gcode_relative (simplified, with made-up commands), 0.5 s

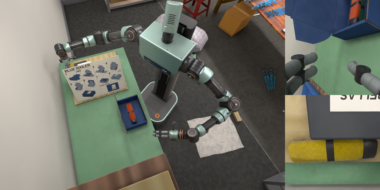R 446 -674 825, 4 -2 -100, 51 86 1, 126, tips 0 -102 126, 12 102 129, -12 101 129. L 470 260 931, 43 -81 -41, -48 18 -86, 46, tips 0 32 145, 12 -31 146, -12 -31 147. Base. Camera 732 312 2038, -35 -25 -90, -61 79 2

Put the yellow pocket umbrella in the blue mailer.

T1 G91 G1 X-0.2 Y0.1 Z-40.7
T2 G91 G1 X0.0 Y0.0 Z0.0 A0.0 B0.0 C0.0 S46.0
